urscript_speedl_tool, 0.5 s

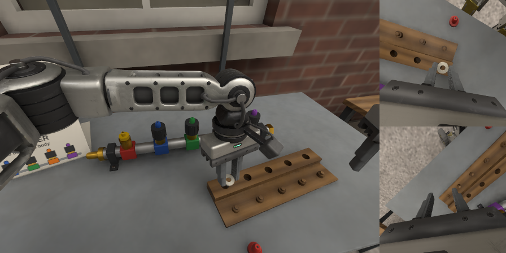R 361 273 198, -1 100 -7, -97 0 26, 45. L 90 341 219, 9 98 -18, -91 1 -40, 27. Base. Camera 1248, 0 65 76, 100 0 0

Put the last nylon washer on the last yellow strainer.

speedl(in_tool([0.083, 0.113, 0.047, 0.03, 0.21, -0.23]), a=5) # right
rq_move(151) # right
speedl(in_tool([-0.126, 0.160, -0.089, -0.06, 0.00, 0.28]), a=5) # left
rq_move(202) # left
set_base([0.000, 0.000, 0.000])
